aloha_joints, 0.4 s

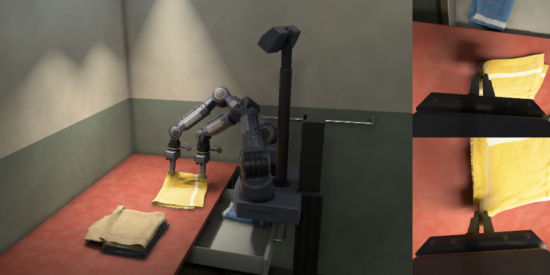R joints 12 57 22 79 -38 50 24, 576 -154 897, 5 17 -98, -1 98 17, 8. L joints -75 81 -49 80 40 58 23, 397 -144 897, 0 11 -99, -1 99 11, 7. Torso joints 582. Base. Camera -194 1737 1768, 27 -91 -32, -96 -28 -2
[-1.303, 1.415, -0.858, 1.401, 0.692, 1.019, 0.395, 0.06, 0.217, 0.987, 0.376, 1.376, -0.658, 0.869, 0.421, 0.07, 0.582, 0.000, 0.000, 0.000]

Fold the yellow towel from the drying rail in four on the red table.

[-1.288, 1.569, -0.847, 1.221, 0.700, 1.070, 0.499, 0.06, 0.314, 1.045, 0.366, 1.363, -0.667, 0.802, 0.329, 0.04, 0.582, 0.000, 0.000, 0.000]
